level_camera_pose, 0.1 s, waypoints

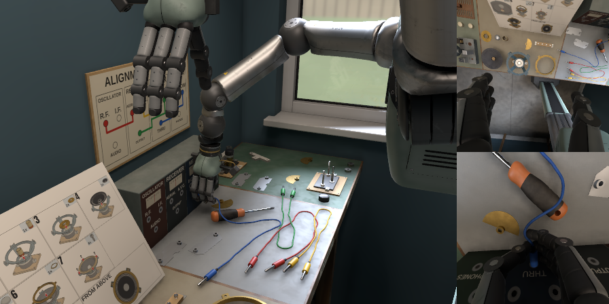R -64 575 1091, -8 100 4, -41 1 -91, 0, tips 0 -9 143, 23 -2 144, 0 6 147, -23 11 147. L -63 127 556, 0 100 0, 36 0 93, 126, tips 0 76 145, 23 -74 147, 0 -74 147, -23 -74 147. Base. Camera 622, 0 37 93, 100 0 0
R484644523492600504459501409000t500500500i500500500m500500500r500500500 L484532389500600500536500593126t500500500i500500500m500500500r500500500 B500500500

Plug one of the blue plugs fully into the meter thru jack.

R481643524491599505458500409000t500513494i500498499m500491496r500491497 B501500500
